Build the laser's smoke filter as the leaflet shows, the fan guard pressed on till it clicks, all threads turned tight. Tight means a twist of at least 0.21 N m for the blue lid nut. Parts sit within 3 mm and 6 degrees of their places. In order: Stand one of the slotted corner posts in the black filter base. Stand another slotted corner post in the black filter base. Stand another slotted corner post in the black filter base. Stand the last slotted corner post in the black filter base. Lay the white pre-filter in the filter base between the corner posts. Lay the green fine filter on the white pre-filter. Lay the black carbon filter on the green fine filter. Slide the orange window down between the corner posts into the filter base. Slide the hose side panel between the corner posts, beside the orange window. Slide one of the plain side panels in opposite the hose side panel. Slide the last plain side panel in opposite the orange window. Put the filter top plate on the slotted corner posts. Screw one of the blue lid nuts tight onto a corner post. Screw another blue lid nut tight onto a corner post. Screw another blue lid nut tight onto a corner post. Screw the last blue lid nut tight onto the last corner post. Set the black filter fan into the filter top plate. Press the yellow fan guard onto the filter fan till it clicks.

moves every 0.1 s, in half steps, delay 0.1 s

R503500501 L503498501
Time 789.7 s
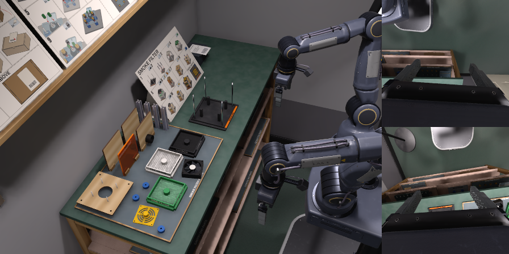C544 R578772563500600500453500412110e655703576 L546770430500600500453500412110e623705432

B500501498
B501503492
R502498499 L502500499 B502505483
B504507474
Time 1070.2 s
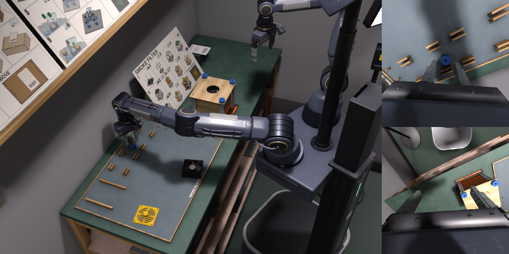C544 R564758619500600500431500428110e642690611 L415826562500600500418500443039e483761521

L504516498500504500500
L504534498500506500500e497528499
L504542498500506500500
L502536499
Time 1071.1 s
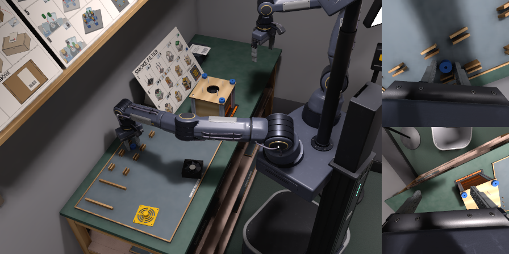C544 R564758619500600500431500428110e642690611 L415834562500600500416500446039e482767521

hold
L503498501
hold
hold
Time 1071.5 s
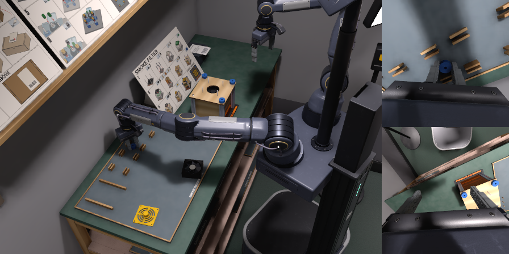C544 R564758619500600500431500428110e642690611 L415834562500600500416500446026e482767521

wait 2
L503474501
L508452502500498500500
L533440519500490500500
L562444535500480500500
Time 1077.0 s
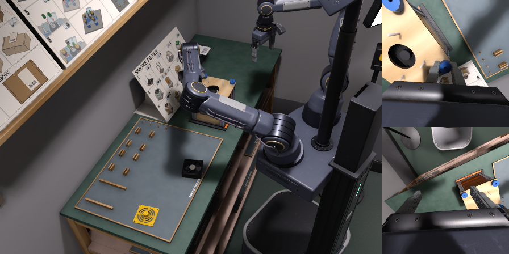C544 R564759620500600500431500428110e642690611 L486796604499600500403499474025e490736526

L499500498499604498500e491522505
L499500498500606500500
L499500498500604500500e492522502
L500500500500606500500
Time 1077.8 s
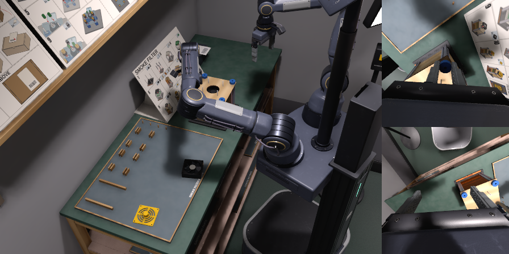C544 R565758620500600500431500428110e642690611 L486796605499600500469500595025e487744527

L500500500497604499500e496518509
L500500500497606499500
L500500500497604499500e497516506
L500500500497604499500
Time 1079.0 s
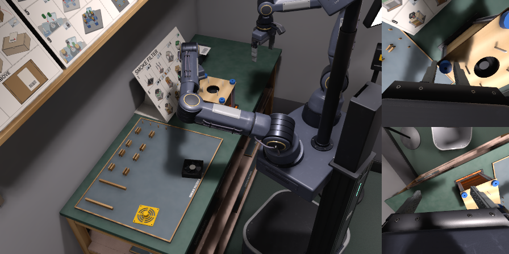C544 R564758620500600500431500428110e642690611 L486797605499600499593501537036e486749528

L502498499500454500500e501498502
L502496499500412500500
L502496499501390502500e503490501
L502498499501386502500
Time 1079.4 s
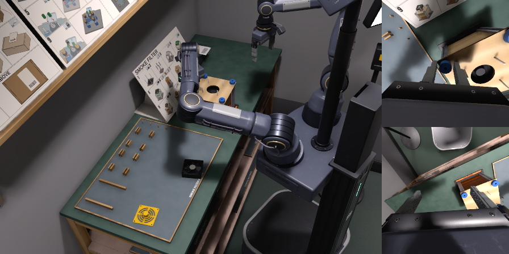C544 R564758620500600500431500428110e642690611 L485796605500600499570501571036e486747528

L504500498501386502500
L504498498501388502500e504486500
L502496499501386502500
L502498499500386500500e504490503
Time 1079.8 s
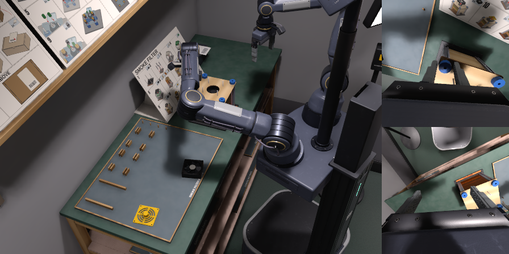C544 R565759620500600500431500428110e642690611 L486797605499600499497501600036e487744527

L502498499500384500500
L502500499501384502500e505486502
L502498499501386502500
L504498498501388502500e505484502
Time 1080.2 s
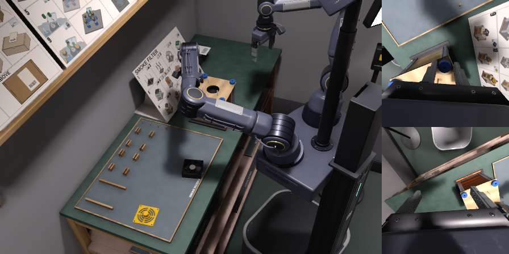C544 R564759620500600500431500428110e642690611 L486797605499600499424500565036e488741527

L502498499501386502500
L502498499501384502500e508482502
L502498499500386500500
L502498499502388499500e508484502
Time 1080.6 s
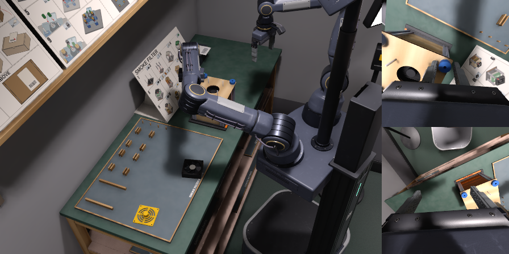C544 R564759620500600500431500428110e642690611 L486797605499600499401499488036e490736527

L502498499501388502500
L504498498501386502500e508482502
L504496498501384502500
L501500497501384502500e508484502
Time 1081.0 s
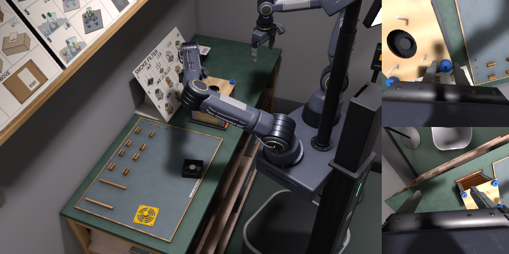C544 R564758620500600500431500428110e642690611 L486796605499600499441499420036e492732527

L501500497501386502500
L502498499502388499500
L502496499503388501500e512480505
L502498499501386502500
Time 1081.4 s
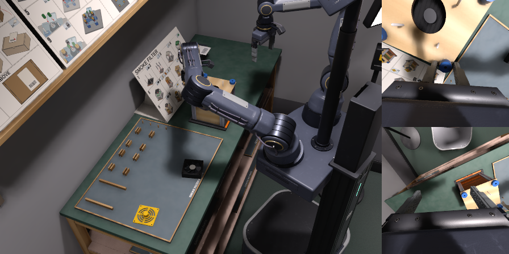C544 R564758620500600500431500428110e642690611 L486796605500600499519499402036e495727528

L504500498501386502500e513482507
L502498499501386502500
L502498499501386502500e513482507
L502498499500394500500
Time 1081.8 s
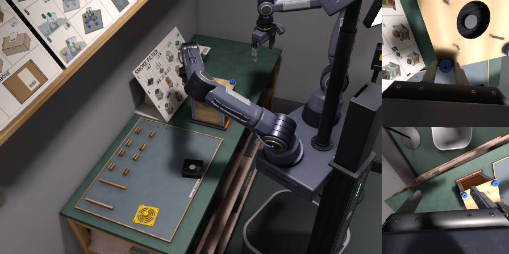C544 R564758620500600500431500428110e642690611 L486796605499600499585500448036e498723529

L502498499500434500500
hold
L502498499501496502500
L501498497500500500464
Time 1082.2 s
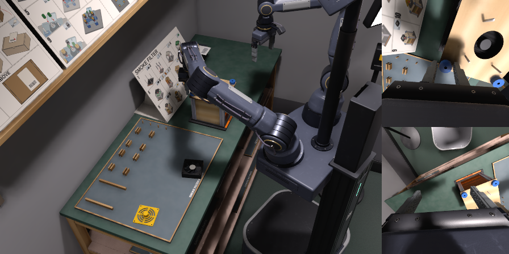C544 R564758620500600500431500428110e642690611 L486796605500600499599500485036e499721530

hold
hold
hold
hold
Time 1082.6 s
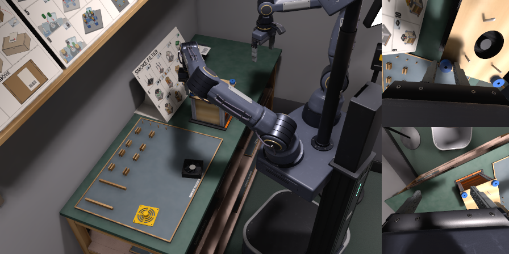C544 R564758620500600500431500428110e642690611 L486796605500600499599500485030e499721530

hold
hold
L502500499501500502500
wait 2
L502500499500546500500
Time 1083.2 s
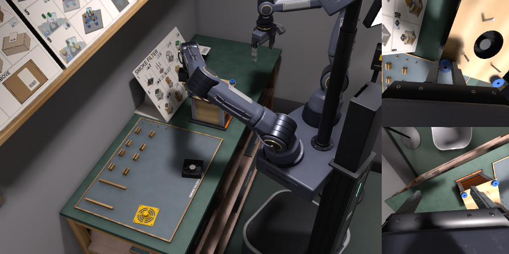C544 R564758620500600500431500428110e642690611 L486796605500600499599500485026e499721530

L502500499500592500500e486522494
L502500499500612500500
L502500499499614498500
L502500499499614498500e483524493
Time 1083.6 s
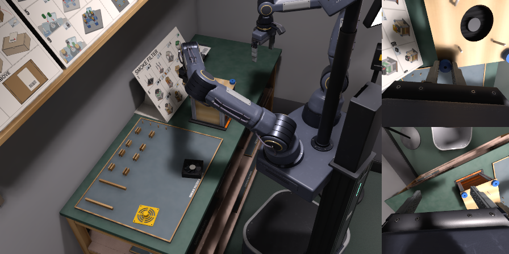C544 R564758620500600500431500428110e642690611 L486796605499600499565500424026e497725529

L502500499499616498500
L502500499499612498500e483528498
L502500499499614498500
L502500499498614496500
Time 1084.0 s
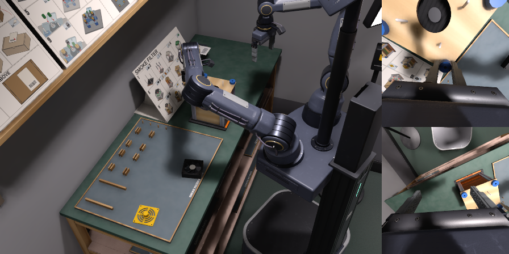C544 R564759620500600500431500428110e642690611 L486796605499600500488500401026e493730527

L502500499497614499500e486526503
L502500499497614499500
L502500499497614499500e488526504
L502500499497612499500
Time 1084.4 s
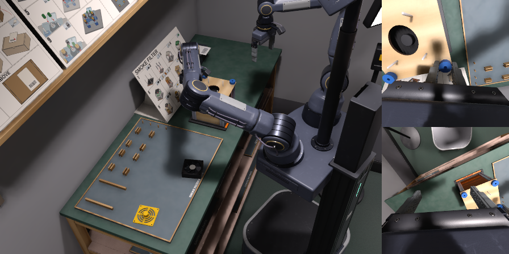C544 R564759620500600500431500428110e642690611 L486796605500600500419500442026e491734527

L502500499498614501500e490524503
L502500499500612500500
L502500499500614500500e490522503
L502500499498616501500
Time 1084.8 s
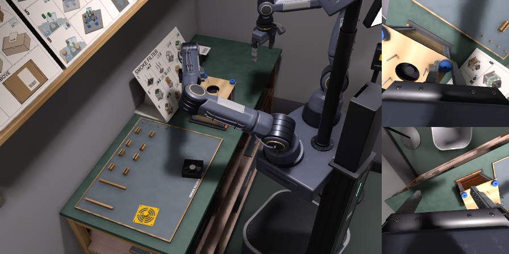C544 R564758620500600500431500428110e642690611 L486796605500600500402500520026e489739527

L502500499499614498500e493522504
L502500499499614498500
L502500499499612498500e493522504
L502500499499616498500
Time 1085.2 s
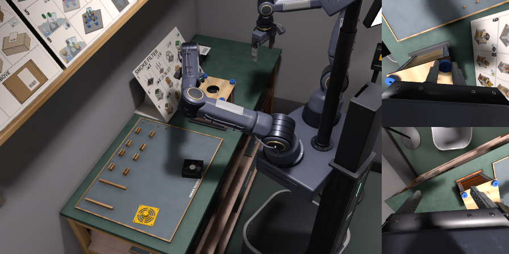C544 R565758620500600500431500428110e642690611 L486796605499600500449500586026e488743527

L502500499499612498500e494520506
L502500499497614499500
L502500499497612499500e495520507
L502500499497614499500
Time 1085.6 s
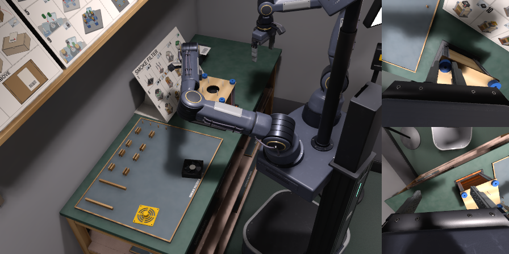C544 R564758620500600500431500428110e642690611 L486796605499600500528500596026e486746527

L502500499497612499500e497518506
L502500499497614499500
L502500499497606499510e498516508
L502500499498568501500
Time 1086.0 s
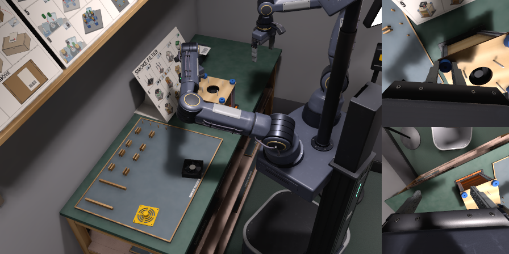C544 R564758620500600500431500428110e642690611 L486797605500600500591501541026e486749528

hold
L502500499500504500500
hold
hold
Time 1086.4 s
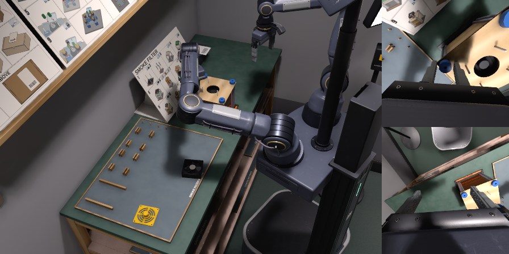C544 R564758620500600500431500428110e642690611 L486797605500600500593500536036e486750528

L502496499498492501500
L502498499498454501500
L502498499501412502500e503490501
L502498499501390502500
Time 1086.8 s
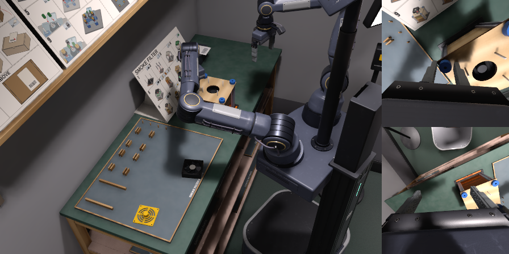C544 R564758620500600500431500428110e642690611 L486797605499600499577501563036e486748528

L502498499501386502500e503490501
L502498499501388502500
L502500499500386500500e504488498
L502498499501386502500
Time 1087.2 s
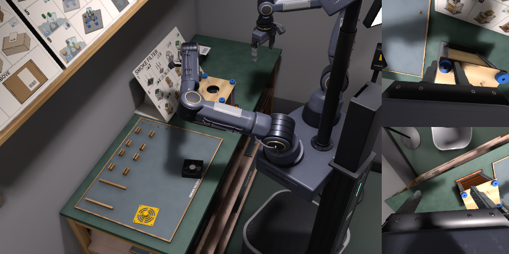C544 R564758620500600500431500428110e642690611 L486797605500600499507501600036e487745527

L502498499501384502500e504486500
L504496498501384502500
L502498499500386500500e504488500
L502498499501386502500
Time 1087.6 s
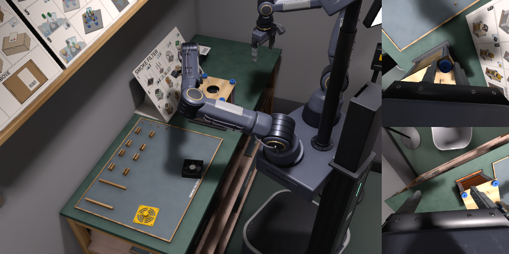C544 R564758620500600500431500428110e642690611 L486796605499600499431500573036e488742527

L502500499501386502500e505486502
L502498499501388502500
L502498499500388500500e507484501
L502498499501386502500
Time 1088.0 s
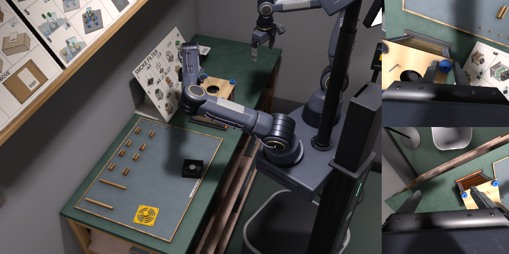C544 R564758620500600500431500428110e642690611 L486797605499600499400499498036e489738527

L502498499501388502500e507484501
L502498499501384502500
L502498499503386501500e507484501
L502498499503386501500
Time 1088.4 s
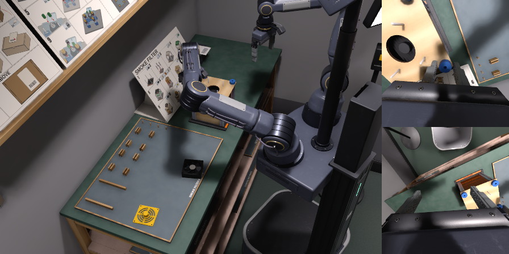C544 R564758620500600500431500428110e642690611 L486797605499600499433499426036e491734527

L503498496500386500500
L504498498500386500500e512482505
L502498499501384502500
L502500499501386502500e511484503
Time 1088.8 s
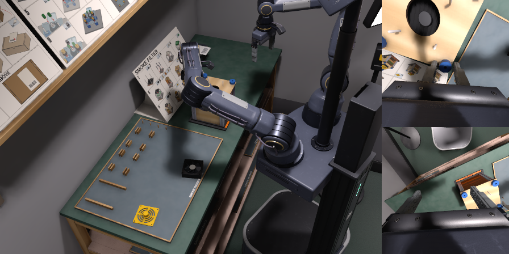C544 R565759620500600500431500428110e642690611 L486797605499600499508499400036e494729528

L502498499501386502500
L502498499501388502500e512482505
L502498499501386502500
L502498499503388501500
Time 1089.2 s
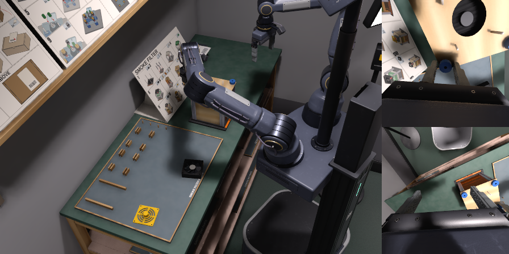C544 R564758620500600500431500428110e642690611 L486797605499600499579500439036e497725529

L502498499501394502500e513484507
L502498499500432500500
L502498499500472500500
hold
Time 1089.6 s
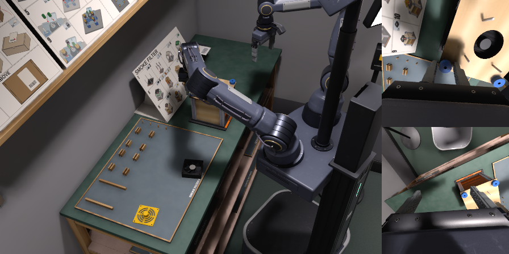C544 R564758620500600500431500428110e642690611 L486797605500600499599500485036e499722530

L501498497500500500463
L502500499500502500500
L502500499
hold
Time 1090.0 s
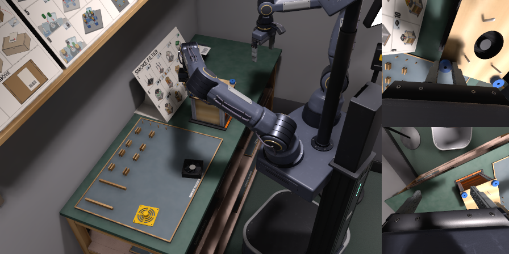C544 R565758620500600500431500428110e642690611 L486797605500600499599500485027e499722530

hold
hold
L502498499500546500500
L502498499500590500500e486518496
L502498499500610500500
